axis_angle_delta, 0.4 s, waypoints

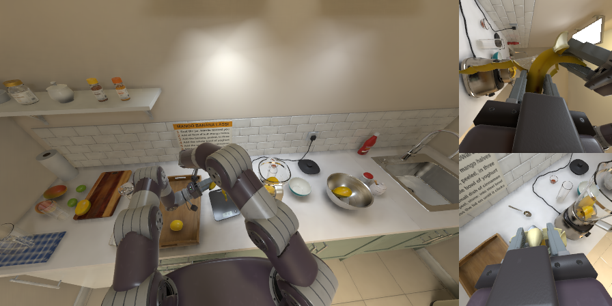R 568 2 1296, 52 -49 -70, -55 -82 16, 46. L 519 36 1209, 37 -91 15, -23 7 97, 36. Base. Head -6 43. Camera 27 -7 1870, 73 -7 -68, -10 -99 0

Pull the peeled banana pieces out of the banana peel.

right position: -0.1 -0.1 0.0; rotation: -0.99 0.14 0.09 0.2; gripper: 3.7
left position: 0.0 0.0 0.1; rotation: -0.99 0.02 -0.15 0.3; gripper: 2.6
base: 0.0 0.0 0.0
head: -0.1 0.0
